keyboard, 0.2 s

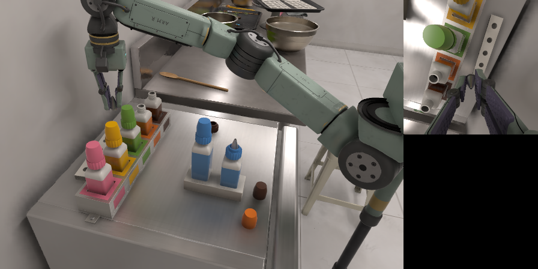R -210 393 682, -1 100 1, -99 -1 -12, 15. Base. Camera 538, 3 58 81, 100 -5 0

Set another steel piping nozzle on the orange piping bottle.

> d32 r22 w3 q2 x3
